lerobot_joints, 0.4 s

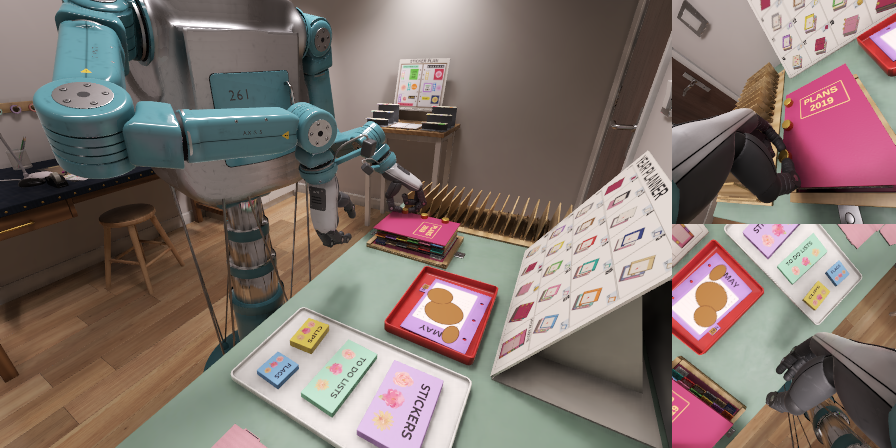R joints 67 26 -86 102 71 -74 154, 389 2 131, -15 77 -62, 12 -61 -79, 30, tips 15 24 125, 21 70 126, 4 69 126. L joints -9 16 -15 124 -19 -87 58, 355 273 53, 0 0 -100, -78 -63 0, 5, tips 18 -31 106, 18 -59 107, 6 -43 72. Torso joints 387. Base. Camera 794 -447 427, -63 64 -44, 72 69 -2
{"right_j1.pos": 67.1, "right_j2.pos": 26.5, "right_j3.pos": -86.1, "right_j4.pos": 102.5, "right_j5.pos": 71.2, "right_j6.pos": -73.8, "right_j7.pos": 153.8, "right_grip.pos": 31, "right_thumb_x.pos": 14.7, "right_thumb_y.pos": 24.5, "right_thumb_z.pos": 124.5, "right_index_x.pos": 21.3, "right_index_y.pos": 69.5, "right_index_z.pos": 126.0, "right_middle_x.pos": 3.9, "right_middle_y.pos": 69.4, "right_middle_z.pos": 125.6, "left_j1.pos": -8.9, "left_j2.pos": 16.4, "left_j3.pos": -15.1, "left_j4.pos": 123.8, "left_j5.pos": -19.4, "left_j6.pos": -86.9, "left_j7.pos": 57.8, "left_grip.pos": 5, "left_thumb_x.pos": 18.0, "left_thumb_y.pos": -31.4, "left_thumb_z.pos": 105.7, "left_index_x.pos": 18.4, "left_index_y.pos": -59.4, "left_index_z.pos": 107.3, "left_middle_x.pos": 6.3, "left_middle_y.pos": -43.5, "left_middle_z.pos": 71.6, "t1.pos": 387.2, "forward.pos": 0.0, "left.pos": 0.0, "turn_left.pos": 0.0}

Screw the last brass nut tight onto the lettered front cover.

{"right_j1.pos": 67.1, "right_j2.pos": 26.5, "right_j3.pos": -86.1, "right_j4.pos": 102.4, "right_j5.pos": 71.3, "right_j6.pos": -73.8, "right_j7.pos": 153.8, "right_grip.pos": 31, "right_thumb_x.pos": 14.8, "right_thumb_y.pos": 24.4, "right_thumb_z.pos": 124.5, "right_index_x.pos": 21.3, "right_index_y.pos": 69.5, "right_index_z.pos": 126.1, "right_middle_x.pos": 3.9, "right_middle_y.pos": 69.5, "right_middle_z.pos": 125.6, "left_j1.pos": -10.6, "left_j2.pos": 46.3, "left_j3.pos": -16.9, "left_j4.pos": 123.0, "left_j5.pos": 21.1, "left_j6.pos": -55.1, "left_j7.pos": 26.2, "left_grip.pos": 0, "left_thumb_x.pos": 18.8, "left_thumb_y.pos": -39.2, "left_thumb_z.pos": 102.5, "left_index_x.pos": 19.4, "left_index_y.pos": -49.4, "left_index_z.pos": 103.3, "left_middle_x.pos": 6.3, "left_middle_y.pos": -43.5, "left_middle_z.pos": 66.7, "t1.pos": 387.0, "forward.pos": 0.0, "left.pos": 0.0, "turn_left.pos": 0.0}
